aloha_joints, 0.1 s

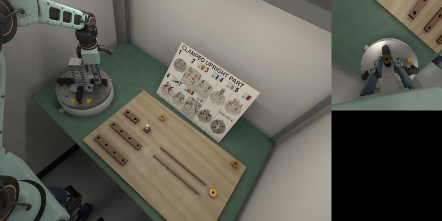R joints -36 42 -9 85 7 53 64, 520 287 135, 0 0 -100, -63 -78 0, 28. Torso joints 441. Base. Camera 203 -291 821, 48 27 -83, 64 -76 12
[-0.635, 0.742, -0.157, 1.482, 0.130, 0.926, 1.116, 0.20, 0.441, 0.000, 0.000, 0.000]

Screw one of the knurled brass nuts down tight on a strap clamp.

[-0.710, 0.751, -0.265, 1.481, 0.220, 0.937, 1.515, 0.13, 0.441, 0.000, 0.000, 0.000]
